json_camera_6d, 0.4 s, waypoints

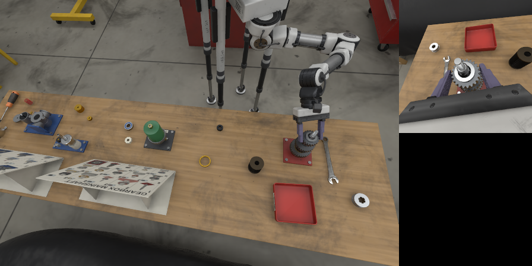R 425 17 780, 15 94 29, -99 14 6, 63. Base. Camera 1715, -10 -42 -90
{"arm": {"position": [0.425, 0.017, 0.780], "rotation": [-0.015, 0.298, -0.954, -0.989, 0.139, 0.059], "gripper": 0.063}, "base": [0.000, 0.000, 0.000]}

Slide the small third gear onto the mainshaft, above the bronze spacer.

{"arm": {"position": [0.426, 0.023, 0.793], "rotation": [-0.014, 0.298, -0.955, -0.989, 0.139, 0.058], "gripper": 0.053}, "base": [0.000, 0.000, 0.000]}
